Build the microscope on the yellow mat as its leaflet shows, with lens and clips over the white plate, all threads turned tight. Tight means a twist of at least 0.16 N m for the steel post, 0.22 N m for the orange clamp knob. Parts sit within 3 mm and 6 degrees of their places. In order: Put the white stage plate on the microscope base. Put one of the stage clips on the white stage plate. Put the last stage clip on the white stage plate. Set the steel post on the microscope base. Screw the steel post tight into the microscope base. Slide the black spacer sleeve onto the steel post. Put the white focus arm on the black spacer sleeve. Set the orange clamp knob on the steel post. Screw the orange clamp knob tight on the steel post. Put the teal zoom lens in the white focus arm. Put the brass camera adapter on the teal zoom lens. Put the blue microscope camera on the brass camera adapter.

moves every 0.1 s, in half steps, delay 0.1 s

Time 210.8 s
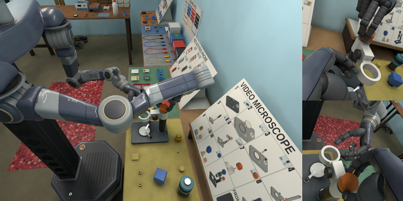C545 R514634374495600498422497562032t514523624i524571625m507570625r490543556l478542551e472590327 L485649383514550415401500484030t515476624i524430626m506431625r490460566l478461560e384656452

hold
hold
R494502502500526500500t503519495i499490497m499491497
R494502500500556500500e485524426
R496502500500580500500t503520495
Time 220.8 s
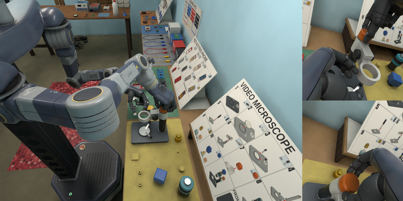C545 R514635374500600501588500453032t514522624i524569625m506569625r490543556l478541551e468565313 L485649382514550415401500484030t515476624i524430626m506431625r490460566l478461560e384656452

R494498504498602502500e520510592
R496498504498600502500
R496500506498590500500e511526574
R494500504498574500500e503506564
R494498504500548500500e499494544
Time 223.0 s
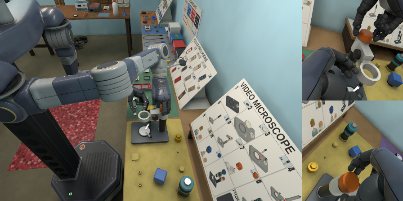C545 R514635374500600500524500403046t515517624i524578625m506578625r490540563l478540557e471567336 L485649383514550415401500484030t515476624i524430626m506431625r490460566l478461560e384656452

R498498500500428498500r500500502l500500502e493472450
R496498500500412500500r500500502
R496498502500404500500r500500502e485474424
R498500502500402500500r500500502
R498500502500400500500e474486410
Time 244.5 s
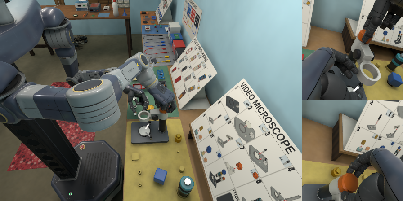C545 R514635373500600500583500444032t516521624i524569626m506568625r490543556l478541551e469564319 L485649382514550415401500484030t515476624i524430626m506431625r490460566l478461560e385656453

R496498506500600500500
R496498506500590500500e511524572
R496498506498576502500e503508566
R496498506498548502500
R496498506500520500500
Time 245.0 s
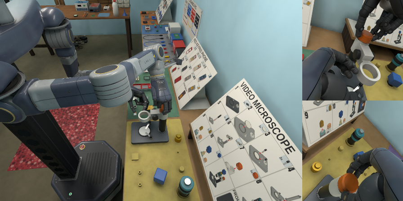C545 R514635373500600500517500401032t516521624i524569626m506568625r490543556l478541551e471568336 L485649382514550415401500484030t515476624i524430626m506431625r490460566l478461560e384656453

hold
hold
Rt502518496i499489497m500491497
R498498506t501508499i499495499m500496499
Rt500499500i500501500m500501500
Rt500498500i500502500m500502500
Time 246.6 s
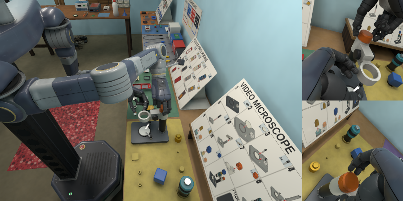C545 R514635374500600500536500407047t515516624i524577626m506578625r490540564l478539557e471566334 L485649383514550415401500484030t515476624i524430626m506431625r490460566l478461560e385656452

R498498500500412500500r500500502l500500502e489470434
R496498502500404500500r500500502
R496500502500402498500e479478416
R498500502500400500500
R498500502500400500500e470496407
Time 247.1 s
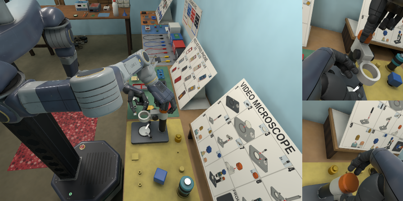C545 R514635374500600499593500464047t515516624i524577626m506578625r490540566l478539559e466559313 L485649382514550415401500484030t515476624i524430626m506431625r490460566l478461560e385656453

R498500502502402500500
R496498502502406500500e465514415
R498498502502414500500
R500498502502424500500
R500500502502430500500e485540458
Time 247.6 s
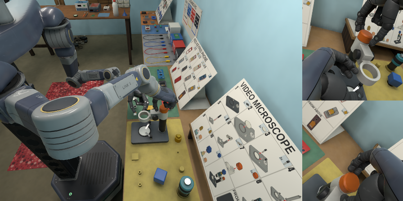C545 R513635374500600499588501547047t515516624i524577626m506578625r490540566l478539559e458562293 L485649382514550415401500484030t515476624i524430626m506431625r490460566l478461560e384656453

R500500502502432500500
R500500502500432500500
R498500500500430498500
R496500502500426500500
R498500502500420500500
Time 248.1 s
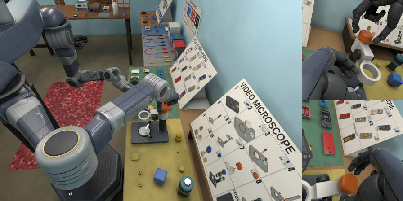C545 R514635374500600500541500591047t515516624i524577626m506578625r490540566l478539559e458579288 L485649382514550415401500484030t515476624i524430626m506431625r490460566l478461560e384656453

R498502502500414500500
R496502502500406500500e537540565
R496500504500400498500 Le502504480
R498500504498400498500
R496500502498406500500e542488613
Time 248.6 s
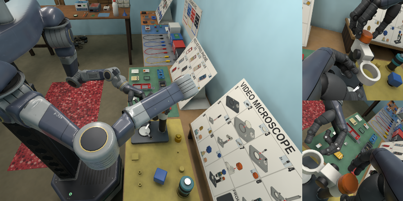C545 R514635374500600500455500589047t515516624i524577626m506578625r490540566l478539559e468588307 L485649383514550415401500484030t515476624i524430626m506431625r490460566l478461560e384656452

R496498502498420500500
R496498502498444498500
R496498502498474498500
hold
R496500498498500500500
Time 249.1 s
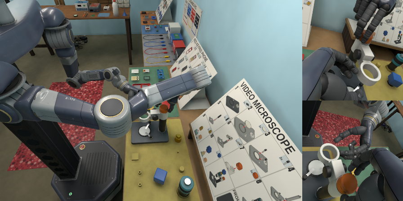C545 R514635374500600501422500562047t515516624i524577626m506578625r490540566l478539559e472585321 L485649382514550415401500484030t515476624i524430626m506431625r490460566l478461560e384657452

Rt500505500i500495500m500495500
hold
Rt500505500i500494500m500495500
Rt500504500i500494500m500495500
Rt500499500i500494500m500495500
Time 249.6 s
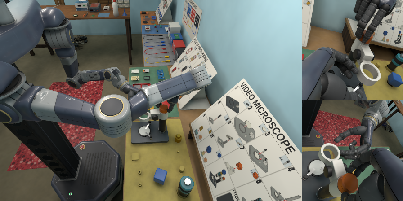C545 R514635374500600500422500562036t515520625i524571626m506571625r490540566l478539559e472585322 L485649383514550415401500484030t515476624i524430626m506431625r490460566l478461560e384657452

Ri500499500m500495500
Rt500503499i499497499m500499499
Rt501513498i499495499m500497499r500500499l501500499
Rt501517497i499491498m500494498r500500497l501500497
Rt501515497
R496498502500512500500i499490498m500492498r500500497
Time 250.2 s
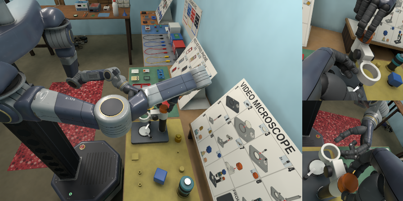C545 R514635374500600500422500563033t515521624i524570626m506570625r490540563l479539557e472585322 L485649382514550415401500484030t515476624i524430626m506431625r490460566l478461560e384657452

R496498502500538498500t501515497r500500497l500500498
R496500502500564498500l501501498e483508426
R496500500500584500500t501517496i498489497m500492497r500500497l501501498
R496498500500596500500t502520496i498489497r500500497l500501498
R496498502500600500500t503520495m500491497l500500498e457502413
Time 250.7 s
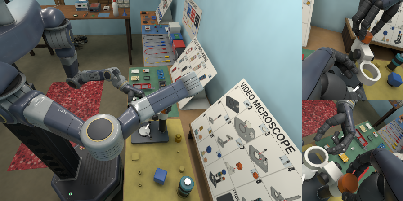C545 R514635374500600499483501599032t513522624i524569625m506569625r491540559l479540553e465588301 L485649382514550415401500484030t515476624i524430626m506431625r490460566l478461560e384657452

R498498502500598498500i498489497r499501497l500500498e459480427 Le502498486
R496498502500592498500t504520495l500501498e467462447
R496498502500586498500e473436464
R496498502500578500500e484422488
R496498502500570500500t505520495r500502499l500501499
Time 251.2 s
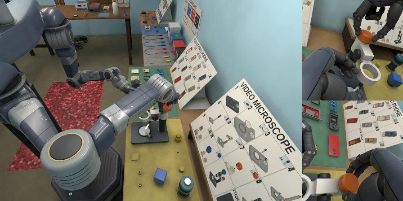C545 R514635374499600500555501584032t513522624i524569625m506569625r490541557l478541551e457573288 L485649383514550415401500484030t515476624i524430626m506431625r490460566l478461560e384656452

R496498502500566498500
R496498504500566498500e506450528
R494498504498566500500e516494524
R494498504498570500500e526528526
R496498504498584500500
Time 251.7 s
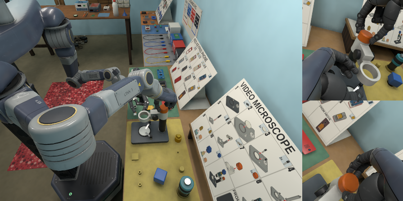C545 R514635374499600500594500535032t514522624i524569626m506569625r490543556l478542551e459565294 L485649382514550415401500484030t515476624i524430626m506431625r490460566l478461560e384656452

R496498504498596500500
R496498504498600500500e541500587
R496498504498600500500
R496498504498600500500e532510595
R496498504498600500500e524506596
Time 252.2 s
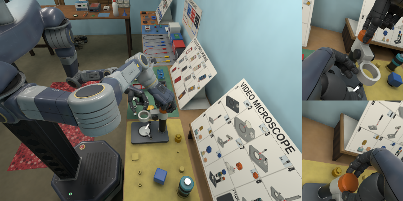C545 R514635373500600501584501446032t515522624i524569626m506569625r490543556l478542551e469565315 L485649382514550415401500484030t515476624i524430626m506431625r490460566l478461560e384656452

R496498506496600500500
R496498506498598500500e515530580
R496498504498584502500e507516570
R496498504498566502500e501500560
R496496504498536500500
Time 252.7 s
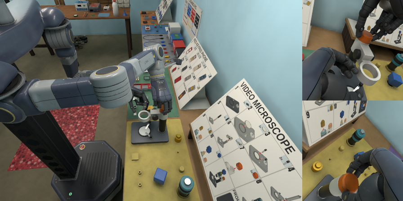C545 R514635374500600500518500402032t515522624i524569626m506569625r490543556l478542551e471568335 L485649382514550415401500484030t515476624i524430626m506431625r490460566l478461560e384656452

hold
R496498504500502500500
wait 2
Rt503514497i498491498m500493497
Rt501504499i500497499m500498499
Rt500499500i500501500m500501500
Rt500498500i500502500m500502500
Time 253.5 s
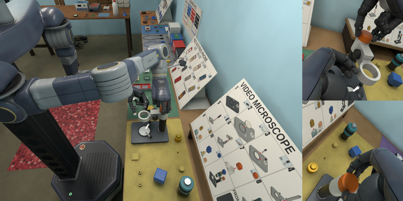C545 R514635374500600500513500401033t515522624i525570626m506570625r490543556l478542551e471568337 L485649382514550415401500484030t515476624i524430626m506431625r490460566l478461560e384656452

Rt500496500i500503500m500503500
Rt500495500i500504500m500504500
Ri499506500m500506500r500497503l500499501
Ri499504500r500498506l501498505
Rm500502500r500499505l500498504
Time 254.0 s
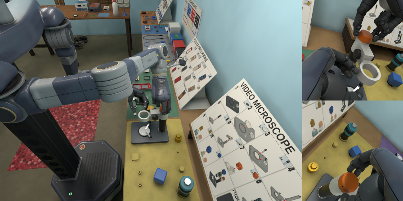C545 R514635374500600500513500401046t515516624i524577626m506577625r490540558l478541552e471568337 L485649383514550415401500484030t515476624i524430626m506431625r490460566l478461560e384656452

Rr500500503l501498506
R498500502500494500500r500500502
R498498502500470500500r500500502l501499504e498488484
R498498500500442500500r500500502l500500502
R496500500500420500500r500500502l500500502e491470442
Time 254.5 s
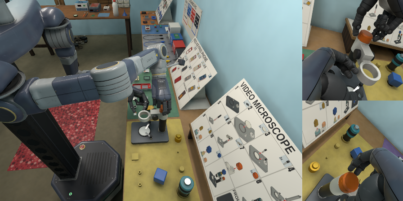C545 R514635374500600500528500404047t515516624i524578626m506577625r490541563l479539558e471565333 L485649383514550415401500484030t515476624i524430626m506431625r490460566l478461560e384656452

R496500502500408500500r500500502
R498498502500402500500r500500502e481472420
R498498502500400500500
R496500502500402500500e472488405
R496500502502402500500
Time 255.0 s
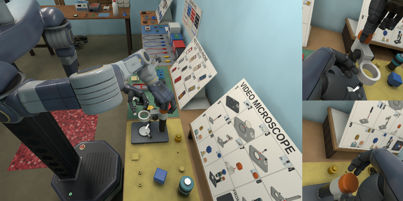C545 R514635374500600499593500463047t515516624i524578626m506577625r490540566l479539560e465557312 L485649382514550415401500484030t515476624i524430626m506431625r490460566l478461560e384656452

R498498502502404500500e466510409
R498500502502406500500
R500498502502416500500e473524436
R500498502502428498500
R500498502502432498500
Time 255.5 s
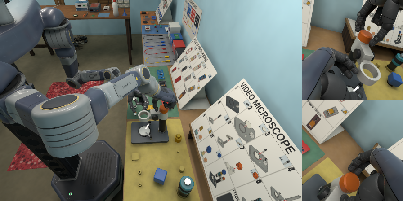C545 R513635374500600499589501546047t515516624i524578626m506577625r490540566l479539560e457561293 L485649382514550415401500484030t515476624i524430626m506431625r490460566l478461560e384656452

R500500502500434500500
R500500502500434500500
R498500502500432500500
R496502502500424500500
R496502502500418500500
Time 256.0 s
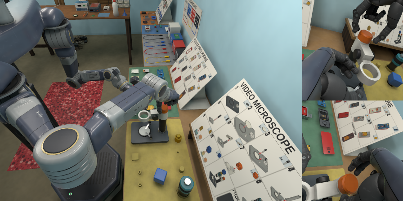C545 R514635374500600500544500590047t515516624i524578626m506577625r490540566l479539560e458580289 L485649382514550415401500484030t515476624i524430626m506431625r490460566l478461560e384656452

R498500502500412500500
R498500502498404500500e543530575
R496502502498400500500
R496500504500400498500e544496605
R496498504500410500500
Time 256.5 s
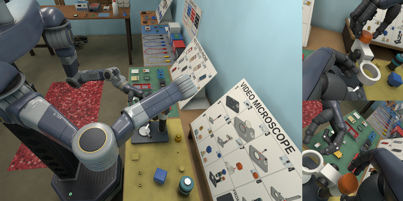C545 R514635374500600501450499587047t515516624i524578626m506577625r490540566l479539560e468587308 L485649383514550415401500484030t515476624i524430626m506431625r490460566l478461560e384656452

R496498502498426500500
R496498500498452498500
hold
hold
R496500500498500500500t500502500i500498500m500498500
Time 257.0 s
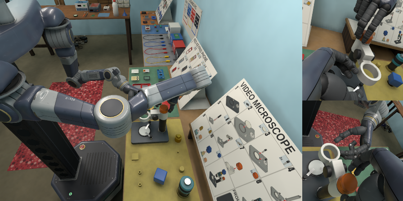C545 R514635374500600501422500562047t515516624i524578626m506577625r490540566l479539560e472586321 L485649382514550415401500484030t515476624i524430626m506431625r490460566l478461560e384656452

Rt500505500i500494500m500495500
R496500504
Rt500504500i500494500m501495500
Rt500500501i500494500m501495500
Rt500499500i500494500m500495500
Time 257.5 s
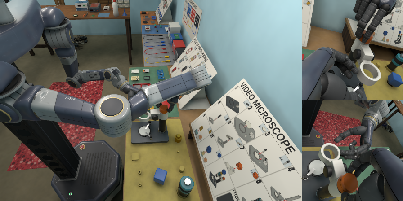C545 R514635374500600500422500562037t515520624i524571626m506572625r490540566l479539560e472585322 L485649383514550415401500484030t515476624i524430626m506431625r490460566l478461560e384656452

Ri500499500m500494500
Rt501510498i499495498m500497498l500500499
R496500500t502522495i499490497m500492497r500500497l501500498
Rt503533490i498484495m499488494l501500497
Ri498483495m499486494r500500497
R494498502500520500500t503531490i498482495m499485494r500500497l501500497
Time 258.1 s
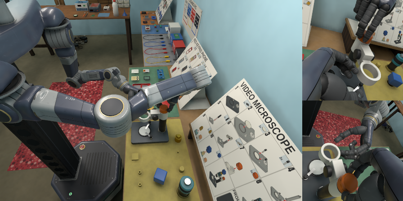C545 R514635374500600500422500562032t515522624i524569625m506569625r490540563l479539557e472585322 L485649383514550415401500484030t515476624i524430626m506431625r490460566l478461560e384656452

R496498502500550500500r500500497e489504444
R496500500500578498500l500500498 Le504504482
R496498500500596498500i497483495r500500497l500500498
R496500502500604500500
R496500502502608500500t506531490r500501497l500501498
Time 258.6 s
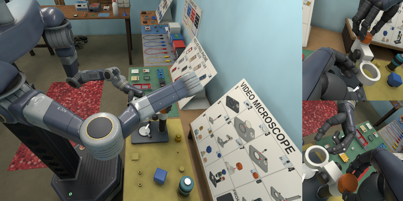C545 R514635374500600499474501597031t513522624i525568625m506569625r490540559l479539554e464586298 L485649382514550415401500484030t515476624i524430626m506431625r490460566l478461560e384656452

R496498502502600500500e461468433
R496498502502588500500e471436459 Le504504482
R496498502500580498500r499501499l500501499
R494498502500574498500
R494498504500570500500
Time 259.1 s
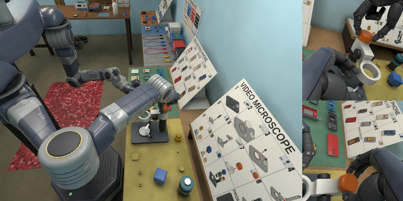C545 R514635374500600500556500583031t513522624i524569625m506569625r490541557l478540552e457569288 L485649383514550415401500484030t515476624i524430626m506431625r490460566l478461560e384656453

R494498504500568500500r500501499l500501499e504450524
R494498504500568500500e512482524
R494498504498566500500
R494498504498546498500
Rt508530490r500501500
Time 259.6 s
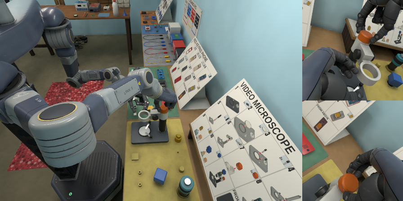C545 R514635374499600500594501535031t512523624i524569626m506569625r490542556l478542551e459561295 L485649383514550415401500484030t515476624i524430626m506431625r490460566l478461560e384656453

R496498504
Rt510530490
R496498504500502500500
R496498504500506500500 Li500501500
R496498504498508498500
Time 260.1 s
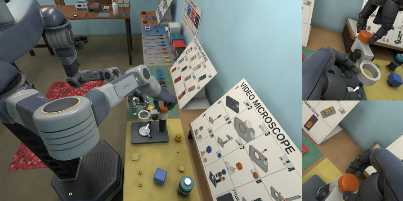C545 R514635374499600501596500529031t512523624i525569626m506569625r490543556l478542551e459561296 L485649383514550415401500484030t515476624i524430626m506431625r490460566l478461560e384656453

R496498504498512498500
R496498504500516500500t510530490i497482494
R496498504500516500500
R496498504498516498500
R496498504498516498500 Li500501499
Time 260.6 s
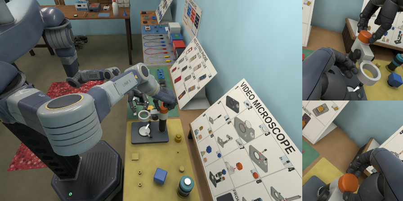C545 R514635374500600500598500519031t512523624i525569625m506569625r490543556l478542551e461560299 L485649383514550415401500484030t515476624i524430626m506431625r490460566l478461560e384656453

R496498504500518500500t511530490
R496498504500518500500e508498516
R496498504498518500500
R496498504498518498500 Li501500500
R496498506500516498500
